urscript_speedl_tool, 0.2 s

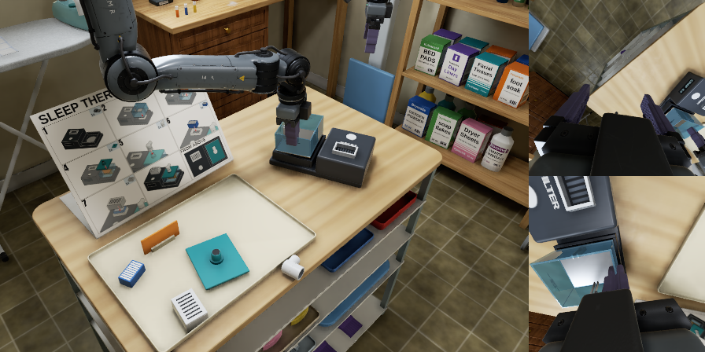R 81 644 900, 7 100 2, -38 5 -92, 2. L 325 516 1234, 0 100 0, -15 0 -99, 94. Base. Camera 742, 1 65 76, 100 -1 0

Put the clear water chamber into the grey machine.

speedl(in_tool([0.001, 0.001, 0.013, -0.08, -0.13, 0.00]), a=5) # right
rq_move(255) # right
speedl(in_tool([0.000, 0.000, 0.000, 0.00, 0.00, 0.00]), a=5) # left
rq_move(0) # left
set_base([0.000, 0.000, 0.00])
